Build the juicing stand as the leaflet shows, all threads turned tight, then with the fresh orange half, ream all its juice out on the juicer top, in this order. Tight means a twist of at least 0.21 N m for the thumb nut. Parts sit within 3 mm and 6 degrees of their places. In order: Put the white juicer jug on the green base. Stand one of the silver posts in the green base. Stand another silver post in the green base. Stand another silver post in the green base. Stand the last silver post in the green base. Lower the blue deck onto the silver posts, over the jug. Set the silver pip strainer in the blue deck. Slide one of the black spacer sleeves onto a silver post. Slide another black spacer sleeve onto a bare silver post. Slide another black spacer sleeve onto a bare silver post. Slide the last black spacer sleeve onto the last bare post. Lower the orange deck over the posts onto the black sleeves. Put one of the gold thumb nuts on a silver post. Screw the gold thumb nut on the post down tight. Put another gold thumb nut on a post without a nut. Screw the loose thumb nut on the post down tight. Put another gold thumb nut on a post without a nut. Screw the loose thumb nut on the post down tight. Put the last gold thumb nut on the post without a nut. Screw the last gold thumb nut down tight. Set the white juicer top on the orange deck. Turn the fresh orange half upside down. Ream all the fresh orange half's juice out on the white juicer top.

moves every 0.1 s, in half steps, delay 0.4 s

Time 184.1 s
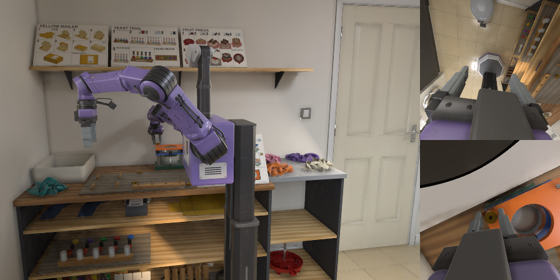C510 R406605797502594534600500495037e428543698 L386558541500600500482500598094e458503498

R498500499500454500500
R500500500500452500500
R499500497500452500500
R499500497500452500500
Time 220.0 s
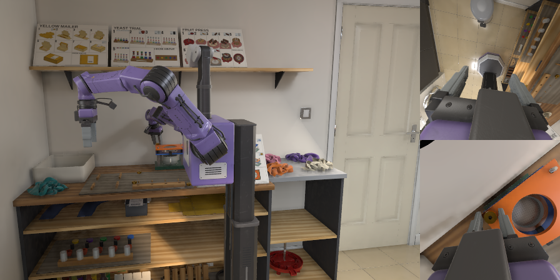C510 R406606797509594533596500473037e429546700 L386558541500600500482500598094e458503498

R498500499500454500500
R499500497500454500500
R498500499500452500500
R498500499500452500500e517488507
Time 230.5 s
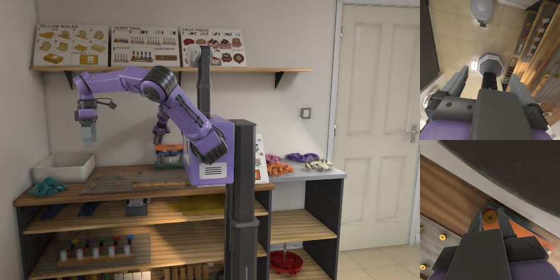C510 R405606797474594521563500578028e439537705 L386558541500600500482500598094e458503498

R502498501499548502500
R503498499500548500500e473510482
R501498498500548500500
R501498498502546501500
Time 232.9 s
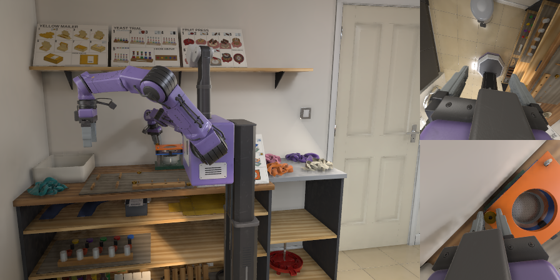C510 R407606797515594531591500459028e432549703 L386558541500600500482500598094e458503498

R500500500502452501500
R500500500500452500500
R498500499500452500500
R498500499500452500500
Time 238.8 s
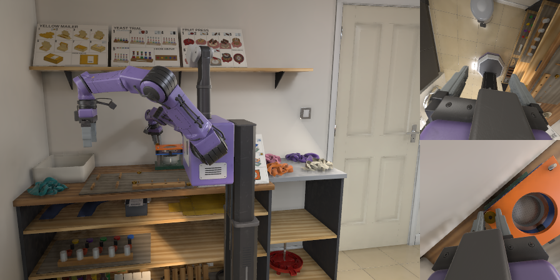C510 R406606797512594532593500464026e431548701 L386558541500600500482500598094e458503498

hold
hold
hold
R501498498500502500511
hold
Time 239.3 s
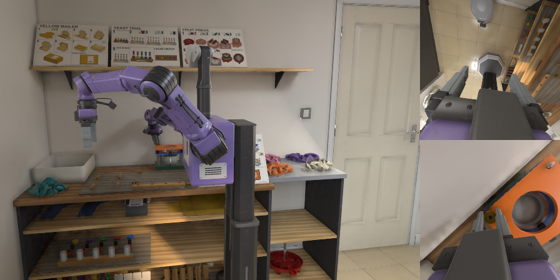C510 R406606797513594532593500463026e431548701 L386558541500600500482500598094e458503498

hold
hold
R500496500
R500478500
R497460492500498500505
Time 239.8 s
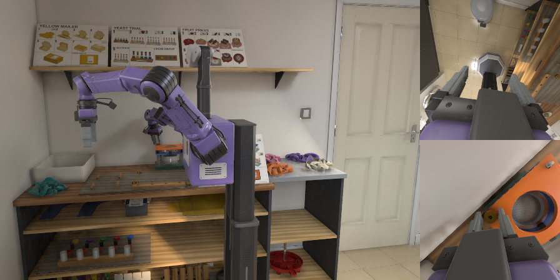C510 R406606797513594532593500462037e431548702 L386558541500600500482500598094e458503498

R487452464495488502500e467454460
R476460432490476502500e449432431
R468472404486468503500e444426416
R463488391484462502500
R463504387481460503500
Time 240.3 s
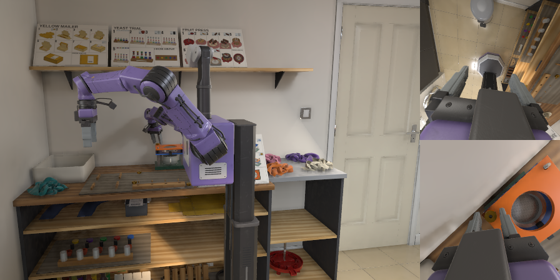C510 R406603797513594532593500462042e431546701 L386558541500600500482500598094e458503498

R464520390480460502500
R466536390480462500500
R465548392481462499500
R464562394481464499500e480490450
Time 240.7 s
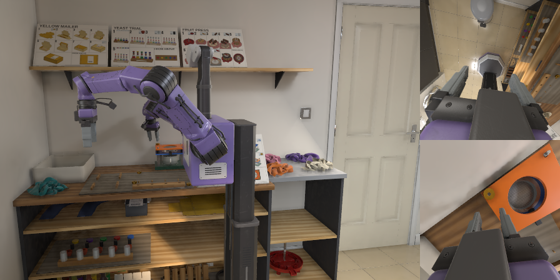C510 R401598783506596527598500479042e422534688 L386558541500600500482500598094e458503498

R465572397482464497500
R470582401482464497500
R473586404484466498500
R474586411484468498500
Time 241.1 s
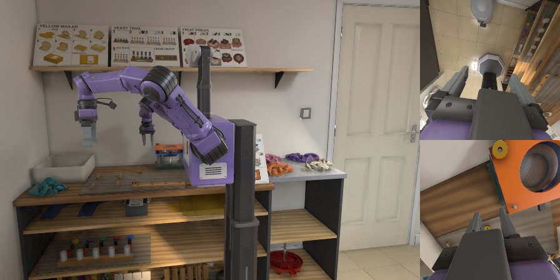C510 R395602763500598517600500502042e418526676 L386558541500600500482500598094e458503498

R477580421486470496500
R483568443490478498500e485526489
R490554466494488500500
R495532485
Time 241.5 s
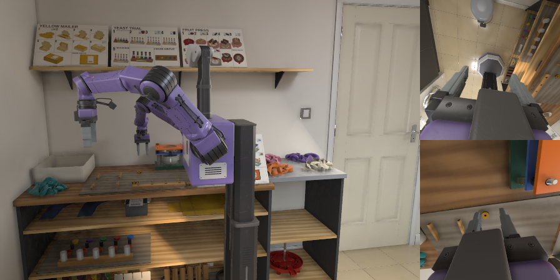C510 R389616746499600507597500524042e415527670 L386558541500600500482500598094e458503498

hold
hold
hold
hold
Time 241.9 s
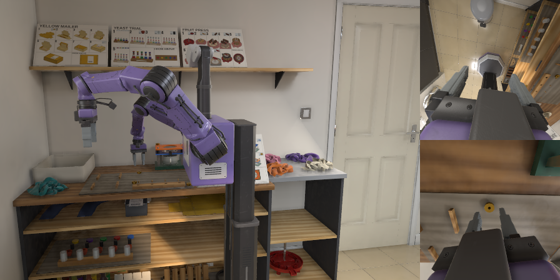C510 R386629735500600500592500538042e412531667 L386558541500600500482500598094e458503498

R500500500
hold
hold
hold
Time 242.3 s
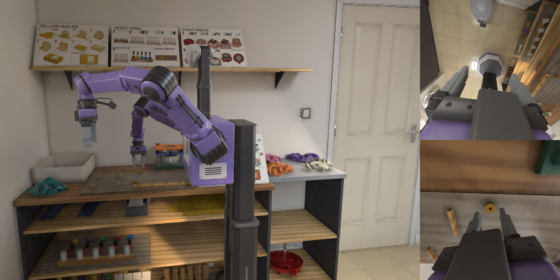C510 R386631734499600500592501538042e412531668 L386558541500600500482500598094e458503498

hold
R502522501
R502542501501498498500
R502556501
R500550500
R502534501
hold
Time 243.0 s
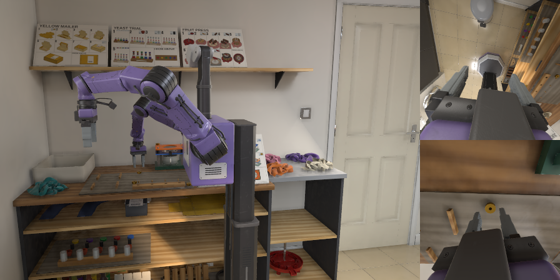C510 R386632734499600500592501538042e412532668 L386558541500600500482500598094e458503498

hold
hold
hold
hold
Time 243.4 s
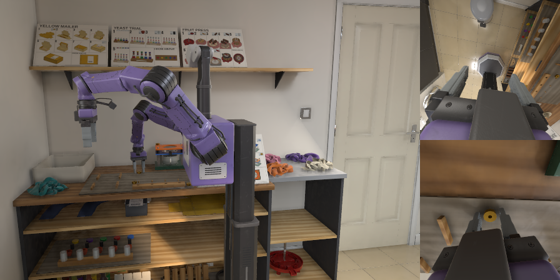C510 R386641734500600500592500539042e411537670 L386558541500600500482500598094e458503498

hold
hold
R498500499
hold
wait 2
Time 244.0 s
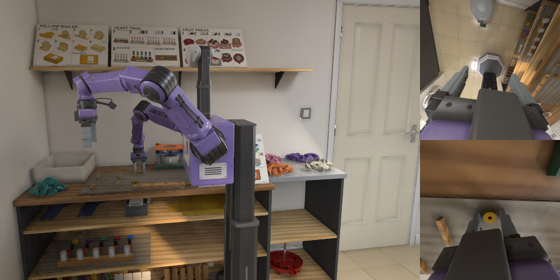C510 R386641734500600500592500539042e410537670 L386558541500600500482500598094e458503498

R502500501500500500460
R502500501500500500460
R502500501500500500462
R500500500
R500496500
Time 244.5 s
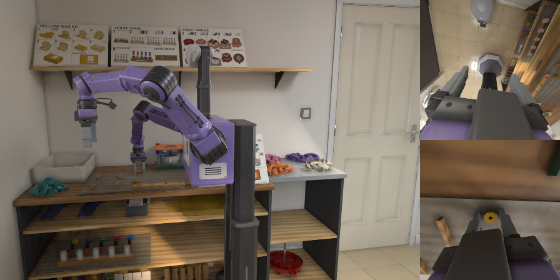C510 R386641734500600500592500539042e410538670 L386558541500600500482500598094e458503498

R500474500
R501446503
R510414513500496500500e512454488
R520392524500488500500e520446493
R536386543500478500500e528446510
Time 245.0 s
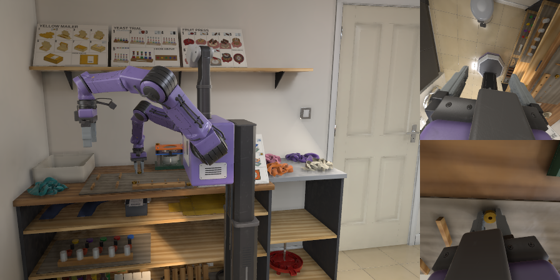C510 R386641734500600500592500539027e410538670 L386558541500600500482500598094e458503498

R546392560500470500500e537450526
R556398573500464500500e540456538
R559402577499462497500
R561404577501462498500
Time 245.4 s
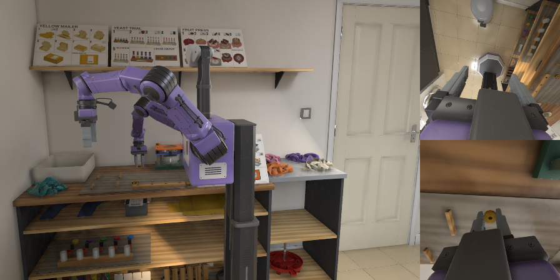C510 R387628736500600500591500541027e413530669 L386558541500600500482500598094e458503498

R561406577501462498500
R562416580500464500500
R560432579500466500500
R547470563500476500500
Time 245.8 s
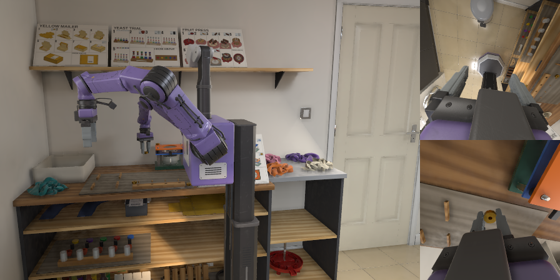C510 R396609748500600500581500559027e420522674 L386558541500600500482500598094e458503498

R530506538500486500500
R515520517
hold
hold
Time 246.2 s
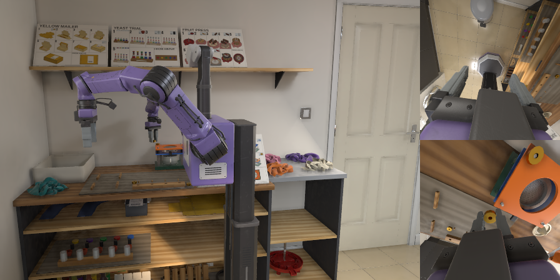C510 R407594762500600500565500576027e429518684 L386558541500600500482500598094e458503498

hold
R500498500
hold
hold
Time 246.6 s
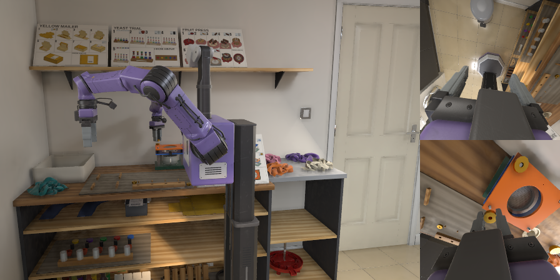C510 R411595767500600499560500580027e431520688 L386558541500600500482500598094e458503498

hold
hold
hold
hold
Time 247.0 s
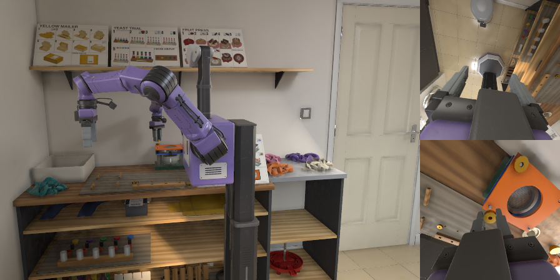C510 R411595767500600500560500580027e431520688 L386558541500600500482500598094e458503498

R503518497e489508495
R504536495
R504548495
R504546495
R503538497
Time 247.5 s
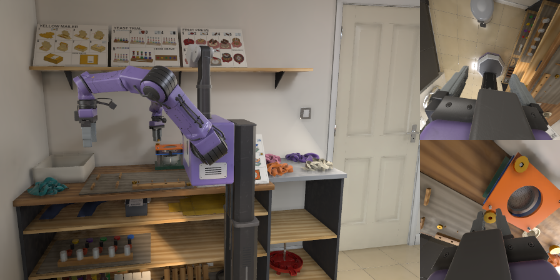C510 R411595767500600500560500580027e431520688 L386558541500600500482500598094e458503498

R503530499
R503518499
hold
hold
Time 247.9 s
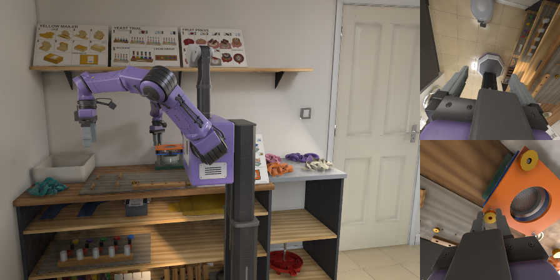C510 R411603766500600500560500580027e429522688 L386558541500600500482500598094e458503498

R501500498500546500504
R501500498500592500500
R501500498500624500500e482516492
R501500498500632500500
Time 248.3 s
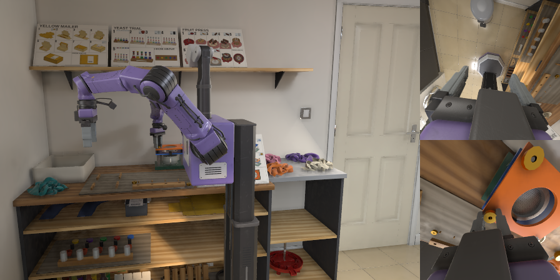C510 R411606766500600500561500580027e429523689 L386558541500600500482500598094e458503498

R501500498500634500500
R501500498500634500500
R501500498500634500500e487514495
R501500498500634500500
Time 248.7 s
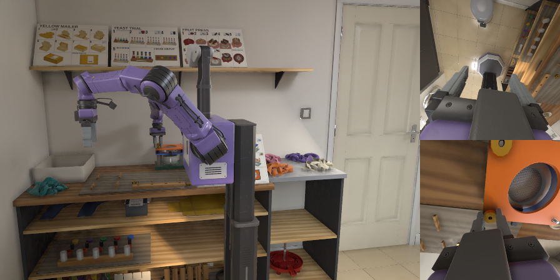C510 R411606766500600500593500538028e427524688 L386558541500600500482500598094e458503498

R501500498500634500500
R501500498500634500500
R501500498500634500500e489512495
R500500500500634500500
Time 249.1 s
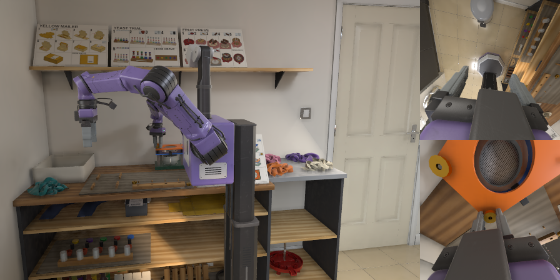C510 R411606766500600500594500467028e425527687 L386558541500600500482500598094e458503498

R498500499500634500500
R498500499500636500500e492510499
R500500500500636500500
R500500500500628500500
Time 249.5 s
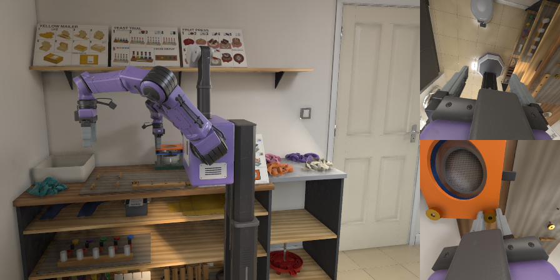C510 R411607766499600500540500408028e423528686 L386558541500600500482500598094e458503498

R500500500500588500500
R500500500500544500500
hold
hold
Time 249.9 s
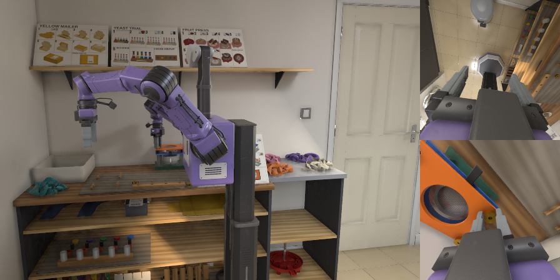C510 R411607766500600500450500413028e422530686 L386558541500600500482500598094e458503498

hold
R500500500500454500510e498504499
R501500498500410500500
R501500498500376500500
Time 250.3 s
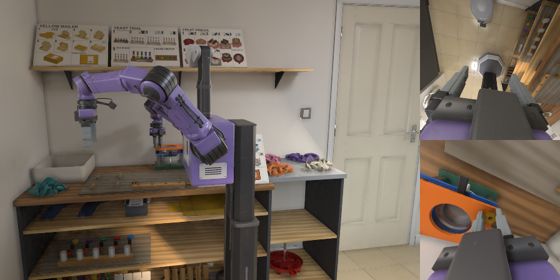C510 R411607766500600500428500431028e422530686 L386558541500600500482500598094e458503498

R501500498500368500500e505494504
R500500500500366500500
R500500500500366500500
R500500500500366500500e507492505
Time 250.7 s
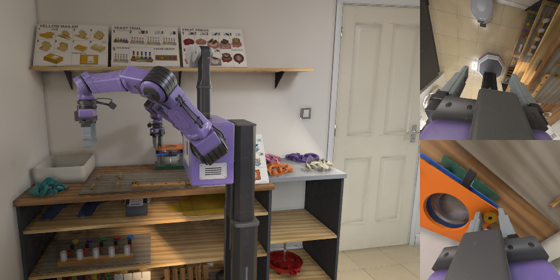C510 R411607766500600500454500411038e422531686 L386558541500600500482500598094e458503498

R500500500500366500500
R500500500500366500500
R500500500500368500500e508492506
R500498500500368500500
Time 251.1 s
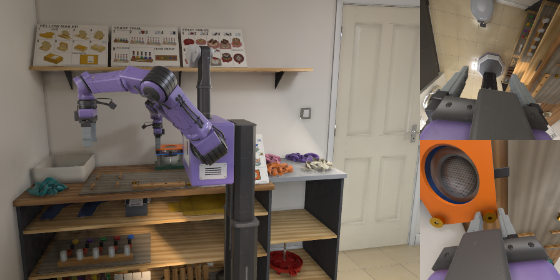C510 R411607766500600500533500406038e423529686 L386558541500600500482500598094e458503498

R501498498501366498500
R501500498501366498500e509490504
R501500498500366500500
R500500500498366499500
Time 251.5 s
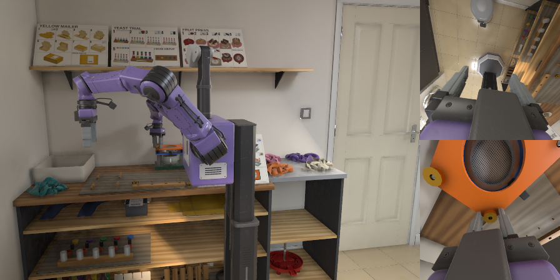C510 R411607766500600500592500460038e425527687 L386558541500600500482500598094e458503498

R500498500498366499500e514490508
R502500501500366500500
R500500500500368500500
R500500500500368500500e517488507
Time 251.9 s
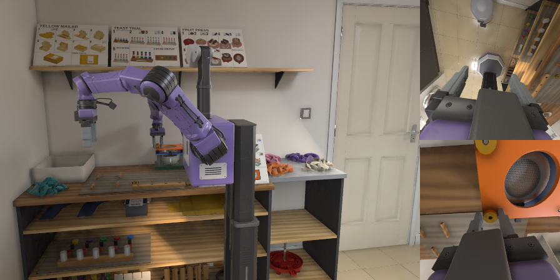C510 R411607766500600500592500540038e426525688 L386558541500600500482500598094e458503498

R500498500500374500500
R500500500500412500500
R501500498500462500483
R500500500500534500500
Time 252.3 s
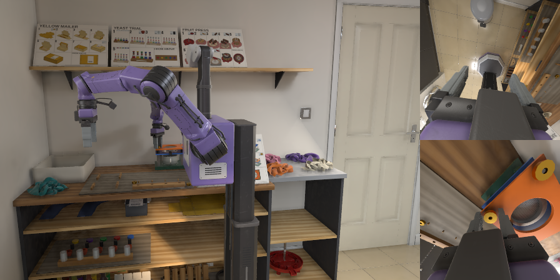C510 R411607766500600500533500594038e429523689 L386558541500600500482500598094e458503498

R500500500500588500500
R500500500500622500500e477516488
R501500498500634500500
R501500498501636498500
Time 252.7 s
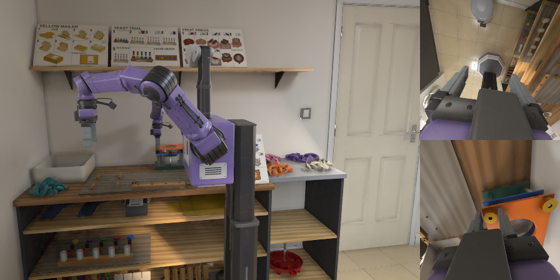C510 R411607766500600500487500599026e432522691 L386558541500600500482500598094e458503498

R501498498501636498500
R500498500501636498500
R500498500500636500500e483516493
R501500498500636500500
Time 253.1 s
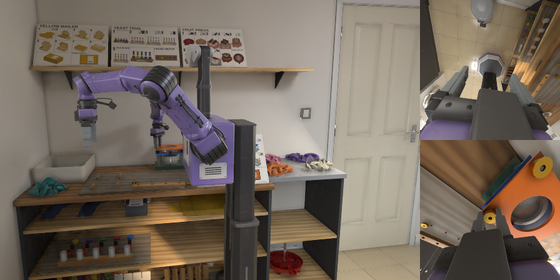C510 R411607766500600500556500583026e429524689 L386558541500600500482500598094e458503498

R501500498500636500500
R501500498500636500500
R501500498500636500500e487514495
R501500498500636500500
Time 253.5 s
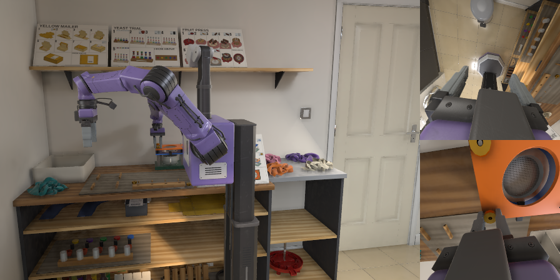C510 R411607766500600500597500524026e426526688 L386558541500600500482500598094e458503498

R501500498500636500500
R501500498500636500500
R501500498500636500500e493508497
R501500498498636499500
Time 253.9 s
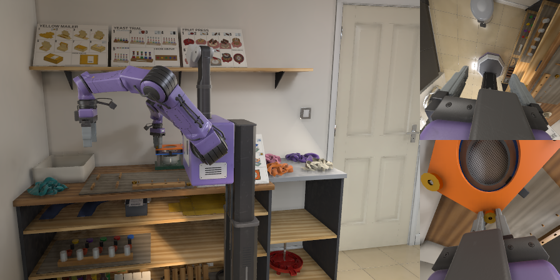C510 R411607766500600500577500436026e424528687 L386558541500600500482500598094e458503498

R501498498498636499500e491512496
R500498500500636500500
R500498500500628500500
R500498500500588500500
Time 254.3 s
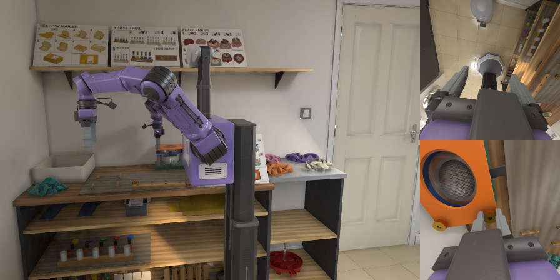C510 R411607766499600500504500400026e423529686 L386558541500600500482500598094e458503498

R501498498500544500500
hold
hold
hold
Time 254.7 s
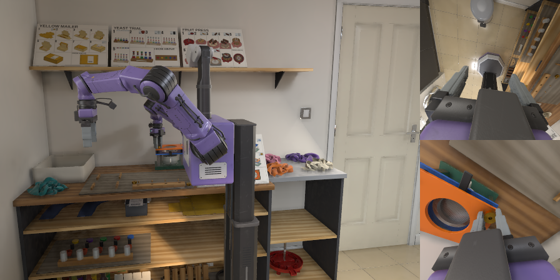C510 R411607766500600500431500428026e421531686 L386558541500600500482500598094e458503498

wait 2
R501498498500454500511e498504499
R501498498500408500500
R500500500500374500500
R500500500500366500500e505494504
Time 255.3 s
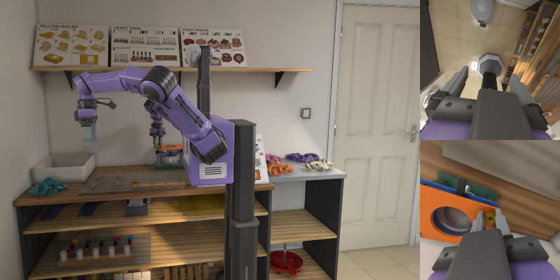C510 R411607766500600500423500436026e421531686 L386558541500600500482500598094e458503498

R500500500500366500500
R500500500500366500500
R500500500500364500500e507492503
R500500500500364500500
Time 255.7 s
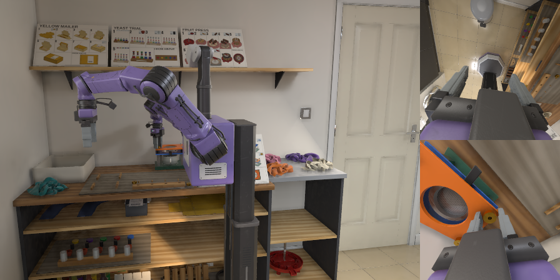C510 R411607766500600500467500405037e422530686 L386558541500600500482500598094e458503498

R501498498500364500500
R500498500500364500500e507492503
R500500500500364500500
R500500500498364499500
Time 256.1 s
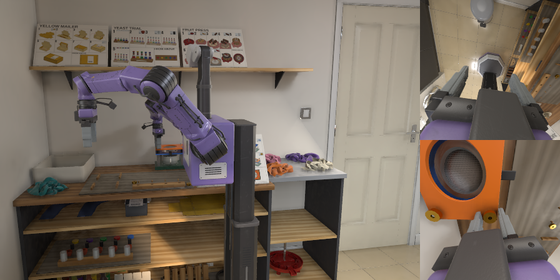C510 R411607766500600500538500408037e423529686 L386558541500600500482500598094e458503498

R501500498498364499500
R501500498500366500500e511488505
R500500500500366500500
R500498500500366500500
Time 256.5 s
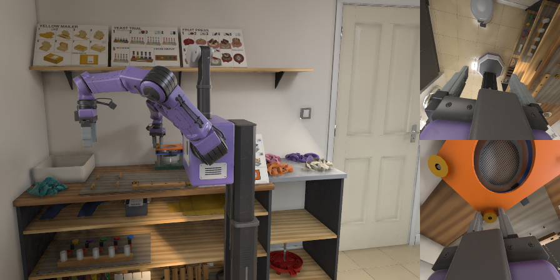C510 R411607766500600500594500467037e424527687 L386558541500600500482500598094e458503498

R500498500500364500500e513490505
R500500500500364500500
R501500498500364500500
R500500500500372500500
